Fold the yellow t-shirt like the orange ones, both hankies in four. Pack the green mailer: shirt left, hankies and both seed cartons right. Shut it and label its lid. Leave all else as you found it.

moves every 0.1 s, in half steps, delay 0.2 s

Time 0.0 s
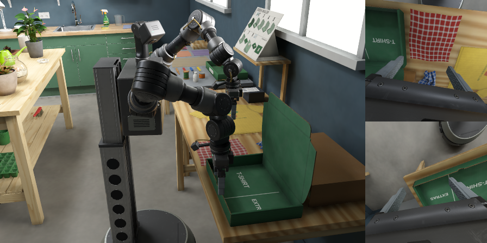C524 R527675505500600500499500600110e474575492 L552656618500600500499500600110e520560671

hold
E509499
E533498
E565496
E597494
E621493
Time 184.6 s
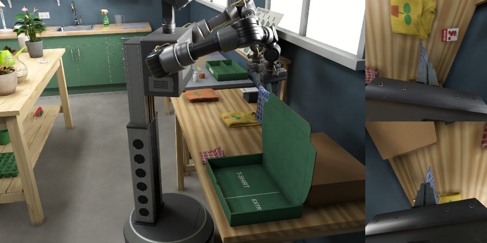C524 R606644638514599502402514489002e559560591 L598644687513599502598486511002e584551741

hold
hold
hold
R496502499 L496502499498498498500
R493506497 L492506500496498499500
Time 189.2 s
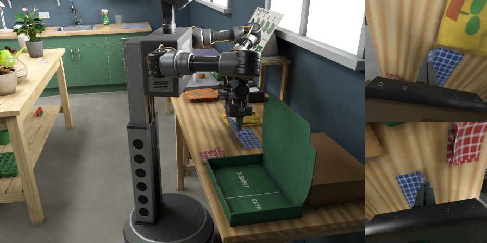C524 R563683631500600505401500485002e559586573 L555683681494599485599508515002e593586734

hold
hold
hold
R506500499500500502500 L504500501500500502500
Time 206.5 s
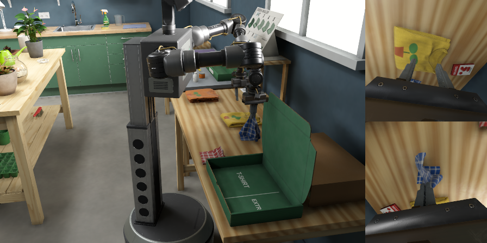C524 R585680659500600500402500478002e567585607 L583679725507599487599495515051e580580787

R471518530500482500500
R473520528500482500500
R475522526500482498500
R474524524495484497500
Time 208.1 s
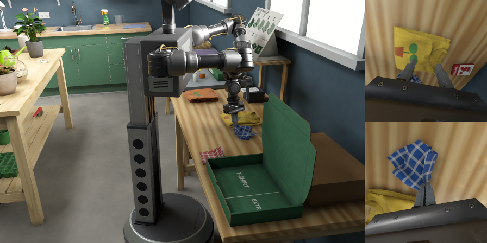C524 R566701678510599487416501446002e564599637 L583679725507599487599495515051e580580787

hold
R500500500
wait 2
R498498500500500500513
R498498500500500500528
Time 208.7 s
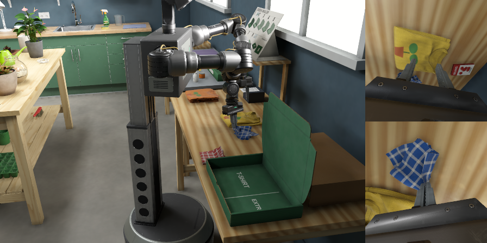C524 R565702678511598486417502445002e564599638 L583679725507599487599495515051e580580787

R496498503
hold
R498498500
hold
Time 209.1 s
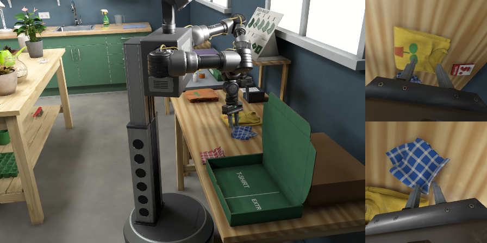C524 R565701679511598486417502445030e564599639 L583679725507599487599495515051e580580787

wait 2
R498492500
R498482500500500500504
R498470500
R498462498500502502504
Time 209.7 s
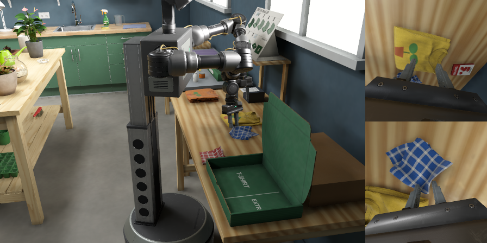C524 R565700679511598486417502445030e564598638 L583679725507599487599495515051e580580787

R496454489503506504500
R497452474507510503500
R498456462509516506500
R501462453512520508500
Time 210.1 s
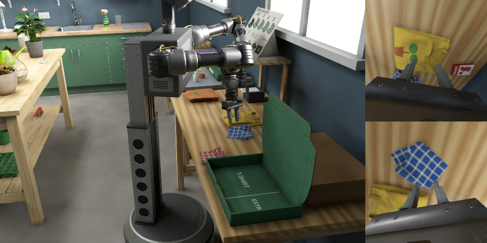C524 R564692677510599487415501447037e565592633 L583679725507599487599495515051e580580787

R500466449512522508500
R500466449512522508504
R502470449512520508500
R503476444509520506500
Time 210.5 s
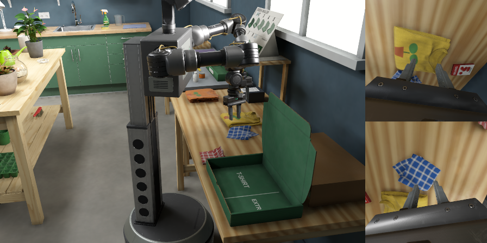C524 R564684668504600495408501460037e567587615 L583679725507599487599495515051e580580787

R505484442505522503500
R507492442500522502500
R507498445500518500500
R507500456500514500500
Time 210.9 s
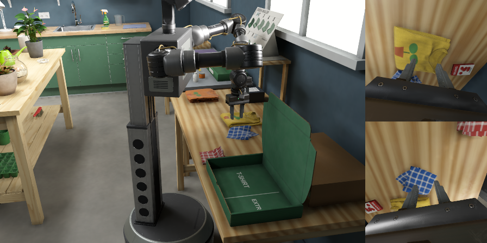C524 R565679656500600500403500474041e566586599 L583679725507599487599495515051e580580787

R505500466500512500500
R503500475498508500500
R501500485498504500500
hold
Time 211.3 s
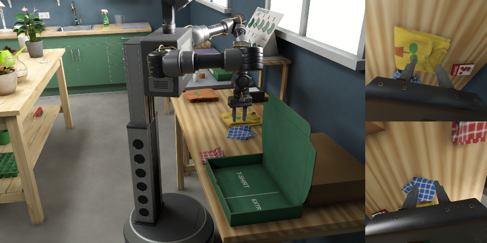C524 R566679648500600500401500484041e565586592 L583679725507599487599495515051e580580787

hold
R501502504500494500500
R499504506502488500500e501496504
R500506508502482500500
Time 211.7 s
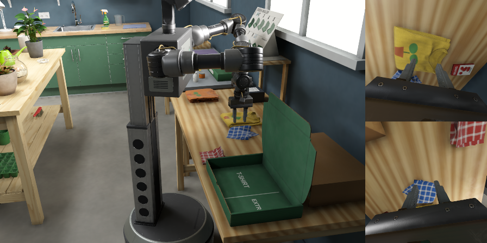C524 R566679647500600500401500485041e565586592 L583679725507599487599495515051e580580787

R500508510500476500497
R499512515500468500500
R499516516500462498500
R499516516502460498500
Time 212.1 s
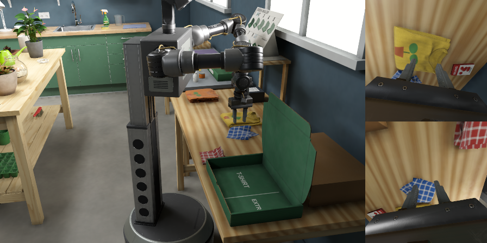C524 R566681648500600500405500470038e565586594 L583679725507599487599495515051e580580787

R499516516502460500500
R499516516502460500500
R500516518502460498500
R500514518500460498500
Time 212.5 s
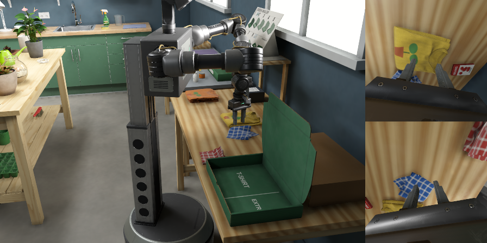C524 R566684652500600501417501444038e566589597 L583679725507599487599495515051e580580787

R497514517500462500497
R497516517502462500500e502504518
R499516516502460500500e502500520
R499516515502460498500
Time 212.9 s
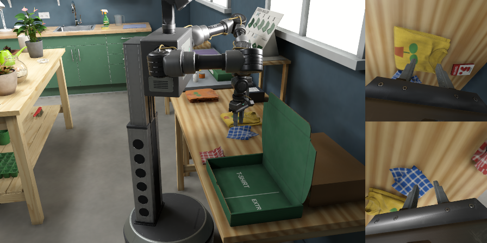C524 R566688656501600502436502423035e567590601 L583679725507599487599495515051e580580787

R499518515502462498500
R497526515500466498500
R499532516500474500500
R500538512500486500500
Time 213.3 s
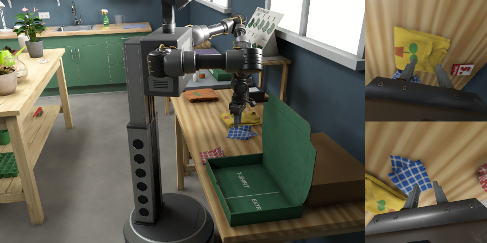C524 R566691659501600503460503408035e567592605 L583679725507599487599495515051e580580787

R500542508
R499536504
R498524502
R498512500
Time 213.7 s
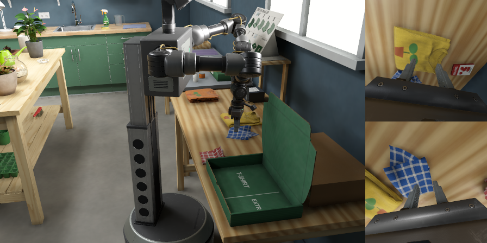C524 R566699661501600502468502405035e567598608 L583679725507599487599495515051e580580787

hold
hold
R500500500
hold
